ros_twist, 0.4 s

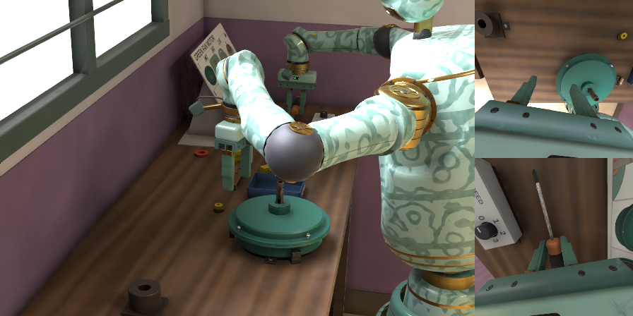R 572 -538 45, 1 0 -100, 98 19 1, 26. L 384 327 191, 1 2 -100, -4 -100 -2, 66. Base. Camera -189 1634 801, 37 -85 -37, -91 -41 1

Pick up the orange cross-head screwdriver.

right_twist: {linear: {x: -0.034, y: 0.145, z: 0.124}, angular: {x: 0.19, y: -0.12, z: 0.76}}
right_gripper: {position: 0.016}
left_twist: {linear: {x: 0.000, y: 0.000, z: 0.000}, angular: {x: 0.00, y: 0.00, z: 0.00}}
left_gripper: {position: 0.066}
cmd_vel: {linear: {x: 0.000, y: 0.000}, angular: {z: 0.000}}
